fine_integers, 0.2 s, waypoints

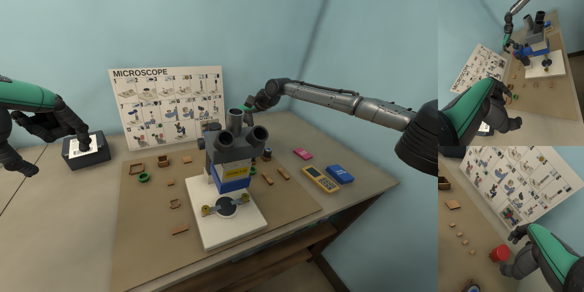R 693 -255 99, 0 0 -100, 89 46 -1, 54, tips 15 12 124, 24 81 125, 6 81 125, -10 40 66, -21 39 60. L 430 162 262, 0 1 -100, -66 75 0, 34, tips 15 -13 124, 15 -80 126, 6 -44 74, -10 -40 66, -21 -39 59. Base. Head -14 26. Camera 182 -23 441, 76 -22 -61, -24 -97 5
69270,-25455,9885,-16341,-26822,97,5399,1535,1211,12393,2355,8128,12515,602,8092,12479,-979,3991,6559,-2126,3887,5953,42982,16249,26178,-11132,29308,109,3418,1527,-1289,12413,1481,-8047,12556,606,-4368,7408,-1012,-4012,6608,-2112,-3905,5934,0,0,0,-2498,4521

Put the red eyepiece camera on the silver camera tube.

69318,-25343,8918,-16216,-26885,106,5354,1540,1207,12393,2354,8144,12517,600,8095,12475,-986,4011,6536,-2105,3893,5911,42989,16248,26177,-11131,29308,111,3428,1540,-1284,12414,1484,-8063,12558,608,-4371,7375,-1017,-4013,6617,-2084,-3929,5888,-2,5,2,-2486,4526
